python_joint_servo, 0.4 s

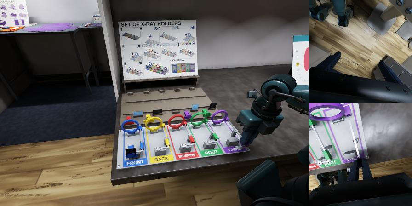R joints 103 115 -106 125 -96 89 31, 241 -477 54, 1 2 -100, -35 -94 -2, 11. L joints 24 112 -3 125 120 -96 31, 285 379 242, 0 0 -100, 0 100 0, 110. Torso joints 276. Base. Head -29 37. Camera 105 -42 463, 70 -39 -60, -48 -87 0
right.servo_j([1.801, 2.004, -1.847, 2.179, -1.668, 1.559, 0.546])
right.gripper.move(0.011)
left.servo_j([0.427, 1.962, -0.061, 2.177, 2.088, -1.669, 0.538])
left.gripper.move(0.110)
torso.move(0.276)
base.move(0.000, 0.000, 0.000)
head.move(-0.506, 0.647)

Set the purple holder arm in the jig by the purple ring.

right.servo_j([1.793, 1.979, -1.862, 2.153, -1.672, 1.536, 0.546])
right.gripper.move(0.000)
head.move(-0.504, 0.647)
